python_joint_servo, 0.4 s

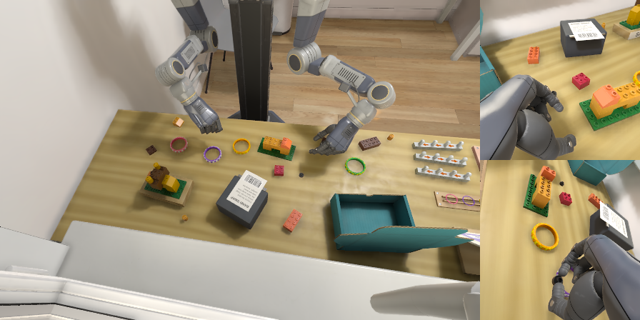R joints 61 -9 -60 108 23 -85 -59, 370 -84 824, 0 -1 -100, 53 85 -1, 4, tips 17 33 107, 18 59 108, 7 45 63, -10 43 56, -22 42 51. L joints 22 9 25 86 46 -99 -43, 393 277 820, -13 -56 -82, -97 24 -1, 23, tips 16 -20 124, 15 -74 126, 6 -43 74, -10 -40 66, -21 -39 59. Torso joints 617. Base. Camera 869 148 1521, -48 -14 -87, -16 98 -7
right.servo_j([1.058, -0.163, -1.039, 1.892, 0.405, -1.480, -1.032])
right.gripper.move(0.004)
right.move_thumb(0.017, 0.033, 0.107)
right.move_index(0.018, 0.059, 0.108)
right.move_middle(0.007, 0.045, 0.063)
right.move_ring(-0.010, 0.043, 0.056)
right.move_little(-0.022, 0.042, 0.051)
left.servo_j([0.388, 0.153, 0.428, 1.509, 0.803, -1.722, -0.751])
left.gripper.move(0.023)
left.move_thumb(0.016, -0.020, 0.124)
left.move_index(0.015, -0.074, 0.126)
left.move_middle(0.006, -0.043, 0.074)
left.move_ring(-0.010, -0.040, 0.066)
left.move_little(-0.021, -0.039, 0.059)
torso.move(0.617)
base.move(0.000, 0.000, 0.000)

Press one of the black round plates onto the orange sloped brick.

right.servo_j([0.633, 0.325, -1.202, 1.710, 0.716, -1.315, -0.681])
right.gripper.move(0.000)
right.move_thumb(0.018, 0.039, 0.103)
right.move_index(0.020, 0.052, 0.105)
right.move_little(-0.021, 0.041, 0.052)
left.servo_j([0.389, 0.154, 0.429, 1.508, 0.803, -1.723, -0.752])
left.move_thumb(0.015, -0.020, 0.124)
left.move_index(0.015, -0.073, 0.126)
left.move_middle(0.006, -0.043, 0.075)
left.move_ring(-0.010, -0.040, 0.065)
left.move_little(-0.022, -0.039, 0.059)
